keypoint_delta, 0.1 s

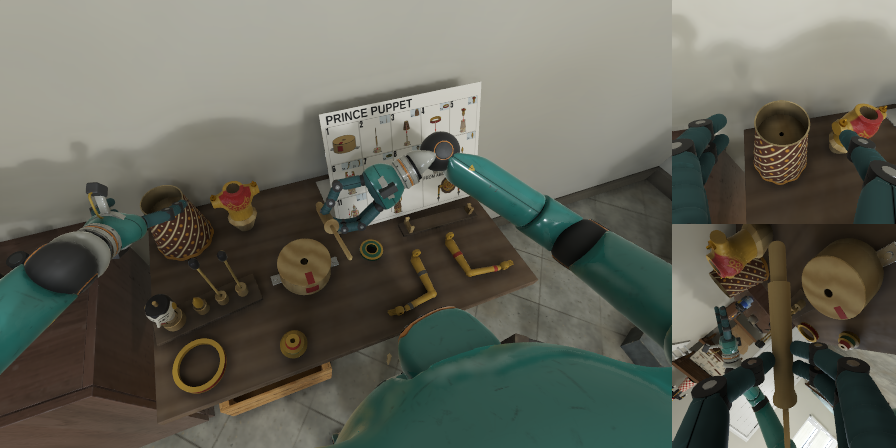R 7 513 371, -84 44 -33, 54 72 -43, 15, tips 0 -17 145, 12 14 146, -12 15 147. L -358 509 382, -8 54 84, 100 0 9, 116, tips 0 67 146, 12 -66 147, -12 -66 147. Base. Camera 709, 2 82 57, 100 -3 0

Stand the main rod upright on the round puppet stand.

R486505494505501494488477502t500513495i500490496m500488496 L500500500t500499500i500501500m500500500 B500500500
